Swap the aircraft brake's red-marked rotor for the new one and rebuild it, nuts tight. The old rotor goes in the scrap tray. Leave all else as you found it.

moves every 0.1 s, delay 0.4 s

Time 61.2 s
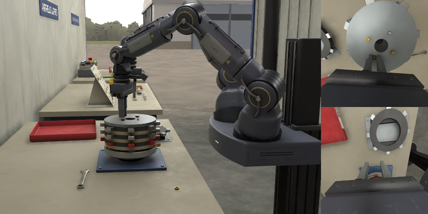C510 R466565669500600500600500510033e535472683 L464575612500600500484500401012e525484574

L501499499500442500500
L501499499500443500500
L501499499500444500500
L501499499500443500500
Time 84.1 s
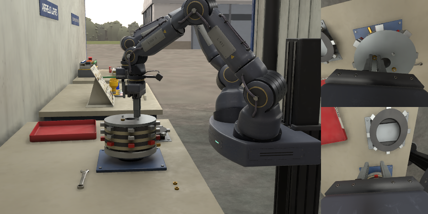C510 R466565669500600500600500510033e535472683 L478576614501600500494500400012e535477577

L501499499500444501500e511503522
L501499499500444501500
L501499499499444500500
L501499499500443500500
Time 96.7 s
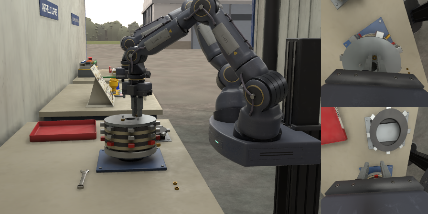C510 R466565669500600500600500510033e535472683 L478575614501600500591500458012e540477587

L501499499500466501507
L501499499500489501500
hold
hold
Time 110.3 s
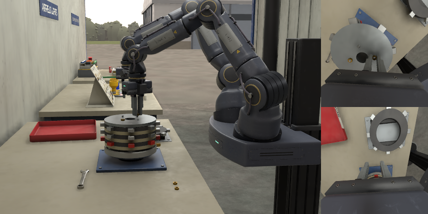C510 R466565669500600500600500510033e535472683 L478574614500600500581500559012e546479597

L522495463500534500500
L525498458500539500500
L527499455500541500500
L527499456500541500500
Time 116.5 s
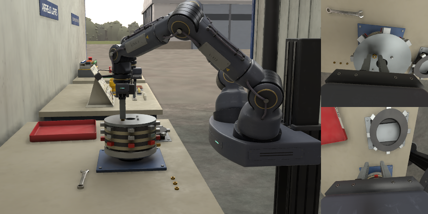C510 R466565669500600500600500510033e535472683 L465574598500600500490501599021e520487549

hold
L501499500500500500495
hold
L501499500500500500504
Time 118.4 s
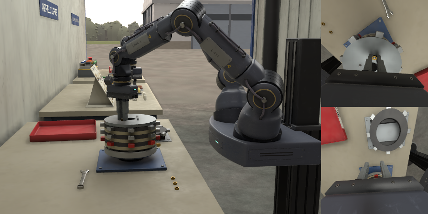C510 R466565669500600500600500510033e535472683 L465575598500600500410501543012e523484556

L501499500500443500500
L501499500500443500500
L501499500500443500500
L501499500500442500500
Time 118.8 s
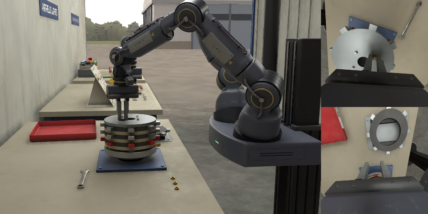C510 R466565669500600500600500510033e535472683 L465575598500600500409500459012e526482562

L501499500500442500500
L501499500500442501500
L501499500500443501500
L501499499500442500500
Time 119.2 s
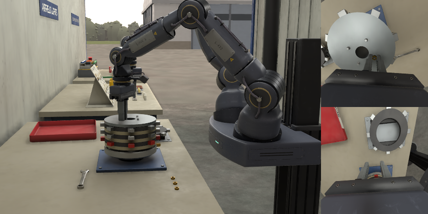C510 R466565669500600500600500510033e535472683 L465575598501600500472500404012e528480568

L501499499500443500500e505503522
L501499499500444500500
L501499499500443500500
L501499499499444500500
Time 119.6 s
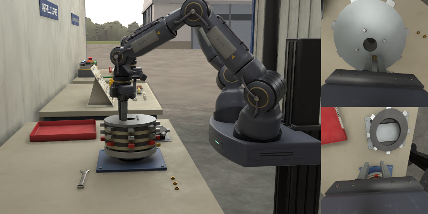C510 R466565669500600500600500510033e535472683 L465575598500600500556500417012e531480576

L501499499499444500500
L501499499500448500510
L501499499500467501507
hold
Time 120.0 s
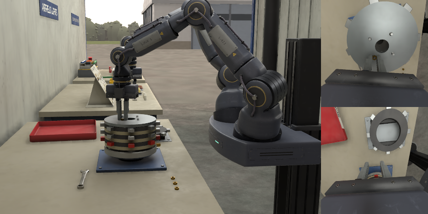C510 R466565669500600500600500510033e535472683 L465575598500600501600500491012e534481585

L501500499500499500500
L501500499500504500500
L501500499500524500500
L502499499500546500500
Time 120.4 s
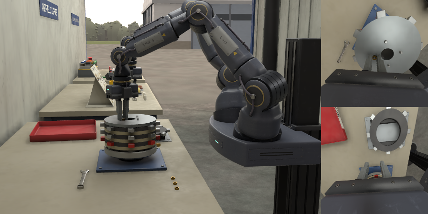C510 R466565669500600500600500510033e535472683 L465575598500600500582500558019e536483591

L501499499500556500500
L501499499500558500500
L501499499500558500500
L501499499500557500500
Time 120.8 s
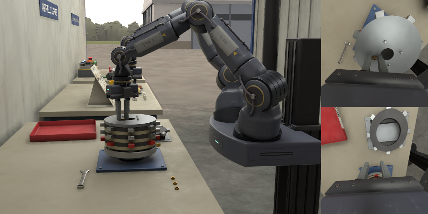C510 R466565669500600499600500510033e535472683 L465575598500600500589500546019e536482590

L501499499500557500500
L501499499501556500500
L501500499501557500500
L501499499500557500500
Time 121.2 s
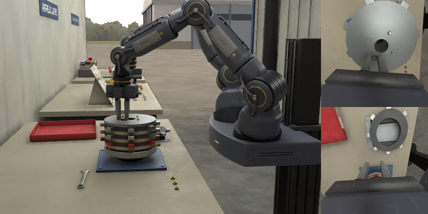C510 R466565669500600499600500510033e535472683 L465575598500600500593500463019e533480582

L502499499500557500500
L501499499500558500500e494503487
L501500499500556500500
L501499500500557500500
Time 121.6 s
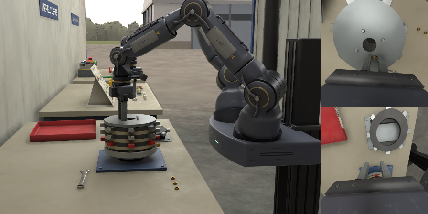C510 R466565669500600499600500510033e535472683 L465575598500600500531500405019e530480573

L502499499500558500500
L501499499500557500500
L501500499500556500500
L501500499500557500500
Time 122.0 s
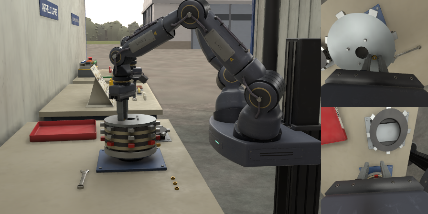C510 R466565669500600499600500510033e535472683 L465575598500600500447500415019e528480567

L502500499500558500500
L501499499501557500500
L501499500501557500500
L501499499500558500500
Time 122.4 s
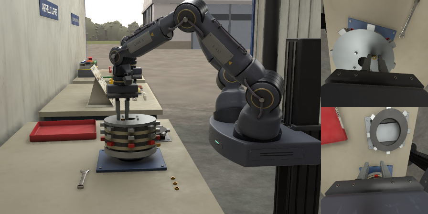C510 R466565669500600499600500510033e535472683 L465575598500600500401500486019e525482560

L501500499500557500500
L501500500500552500490
L502499500500532500500
L501499499500511500500
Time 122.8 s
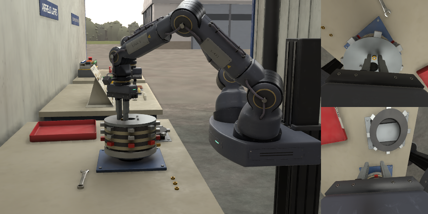C510 R466565669500600500600500510033e535472683 L465575598500600500426500567019e522485553

L501499499
L501499500500500501495
hold
L501499500501496500500
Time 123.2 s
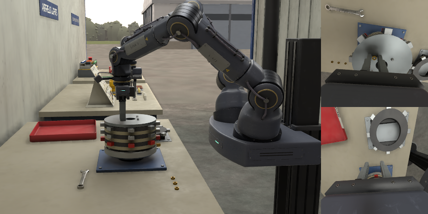C510 R466565669500600500600500510033e535472683 L465575598501600500488500599019e519488549

L501499500501476500504
L501499500500454500500
L501499500500445500500
L501499500500443500500
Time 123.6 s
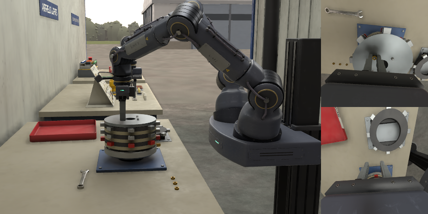C510 R466565669500600500600500510033e535472683 L465575598500600499490501599012e520488549

L501499500500442500500
L501499500500443500500
L501499500500443500500
L501499500500443500500
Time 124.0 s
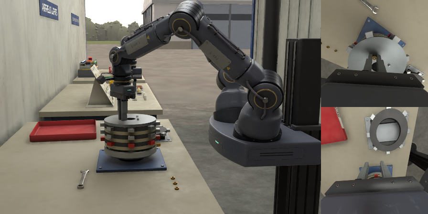C510 R466565669500600500600500510033e535472683 L465575598500600500437500578012e521486552

L501499500500444500500
L501499500500442500500
L501499500500442500500
L501499500500444500500
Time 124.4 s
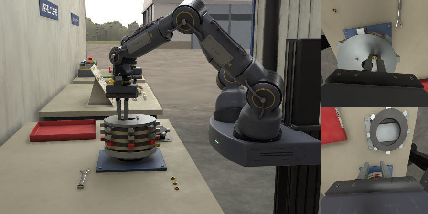C510 R466565669500600500600500510033e535472683 L465575598500600500400500501012e524483558

L501499500500444500500e506498521
L501499500500443500500
L501499500499443500500
L501499500500443500500
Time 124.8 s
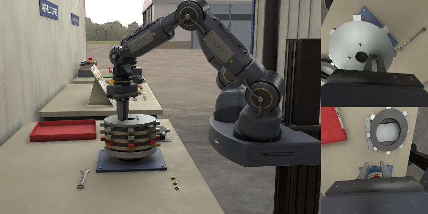C510 R466565669500600500600500510033e535472683 L465575598500600500435500424012e527481564

L501499500500444500500
L501499499500443500500
L501499499500442500500
L501499499500443501500
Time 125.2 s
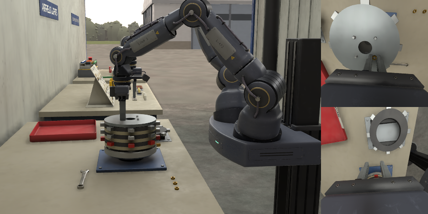C510 R466565669500600500600500510033e535472683 L465575598500600500517500401012e530480573

L501499499499443500500
L501499499499442500500
L501500499500442500500
L501500499500448501510
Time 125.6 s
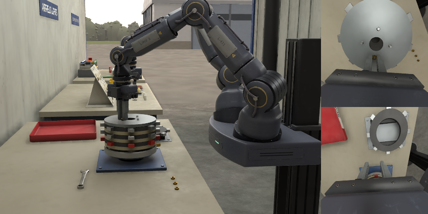C510 R466565669500600500600500510033e535472683 L465575598501600500586500449012e533480580

L501500499500468501507
L501500499500489500500
hold
L501499499500500500500
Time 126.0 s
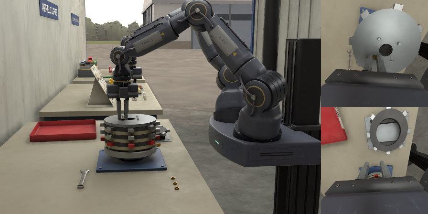C510 R466565669500600500600500510033e535472683 L465575598500600500594499534012e535482588

hold
hold
hold
hold
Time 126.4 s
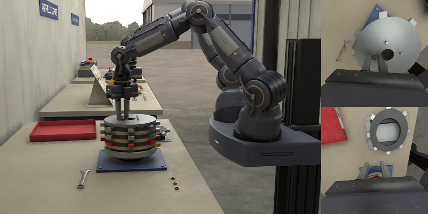C510 R466565669500600500600500510033e535472683 L465575598500600500581500559019e536483591

L501500499500524500500
L501500499500549500500
L501499499500558500500
L501499499500557500500
L501499500501557500500
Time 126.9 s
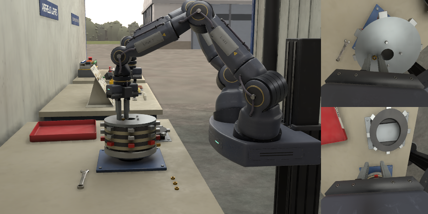C510 R466565669500600499600500510033e535472683 L465575598500600500581500559019e536483591

L501499499501557500500
L501499499500558500500
L502499499500557500500e494500486
L501499499500557500500
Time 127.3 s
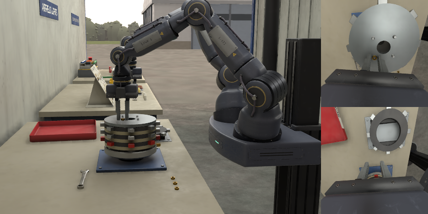C510 R466565669500600499600500510033e535472683 L465575598500600500599500484019e534481583

L501499499500557500500
L501499499501557500500
L501500499501556500500
L501500499500556500500
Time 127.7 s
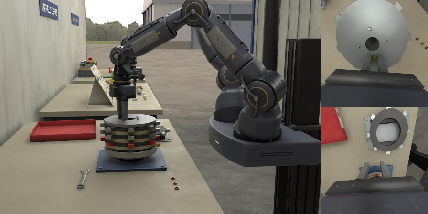C510 R466565669500600499600500510033e535472683 L465575598500600500550500414019e531480576

L502499500500558500500
L502499500500557500500
L501499499500556500500
L501499499500557500500
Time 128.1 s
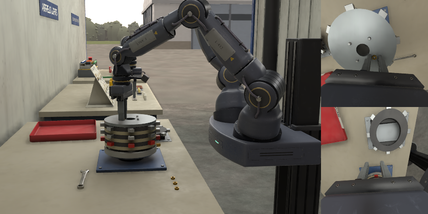C510 R466565669500600499600500510033e535472683 L465575598500600500467500406019e528480568

L501500499500557500500
L501500499501557500500
L501500500501557500500
L501499499500558500500
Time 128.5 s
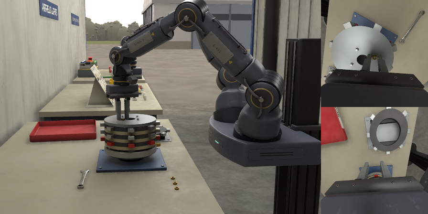C510 R466565669500600499600500510033e535472683 L465575598500600500406500465019e525482561

L502499499500557501500
L501499499501557501500
L501499500500553500490
L501500500500533500500
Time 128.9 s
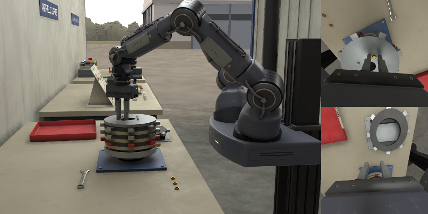C510 R466565669500600500600500510033e535472683 L465575598501600500413500550019e522485554

L501500500500511500500
hold
L501499499500500500500
L501499500500500500495
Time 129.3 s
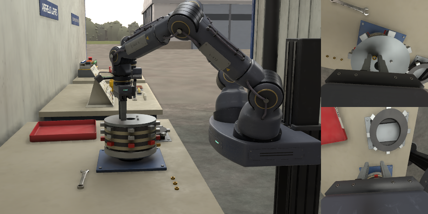C510 R466565669500600500600500510033e535472683 L465575598500600500480500598019e520488549

hold
hold
L501499500501496500504
L501499500501476500500
L501499500500454500500
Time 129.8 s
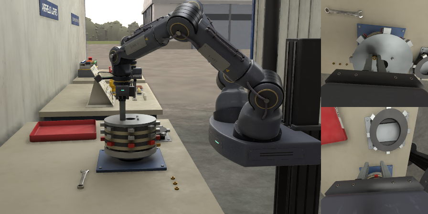C510 R466565669500600500600500510033e535472683 L465575598500600500490500599012e519489548

L501499500500444500500
L501499500500444500500
L501499500499442500500
L501499500499443500500
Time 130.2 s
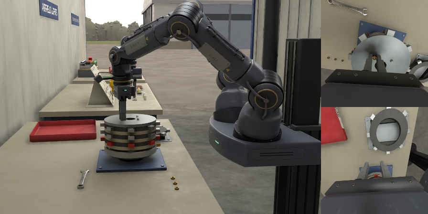C510 R466565669500600500600500510033e535472683 L465575598501600500465500594012e520488549

L501499500500443500500
L501499500500442501500e507493517
L501499500500443501500
L501499500500443500500
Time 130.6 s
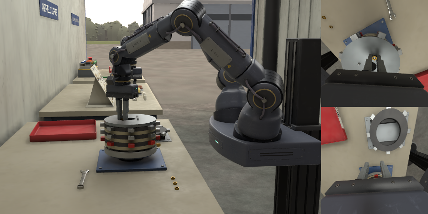C510 R466565669500600500600500510033e535472683 L465575598501600500406501534012e522485555

L501499500500443500500
L501499500500443500500
L500499500500443500500
L500499500500444500500
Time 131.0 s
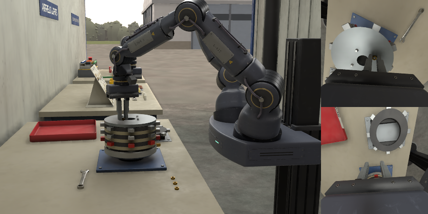C510 R466565669500600500600500510033e535472683 L465575598500600500414500449012e526481561

L500499500500443501500
L500499500500442501500
L500499500500442501500
L500499499500443500500
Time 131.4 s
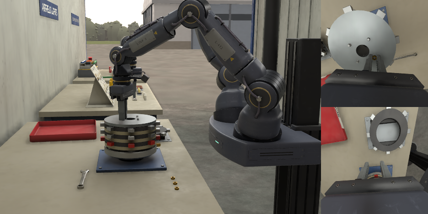C510 R466565669500600500600500510033e535472683 L465575598501600500483500402012e528480568

L501499499500443500500e506503521
L501499499500443501500
L501499499500444501500
L501499499500443500500
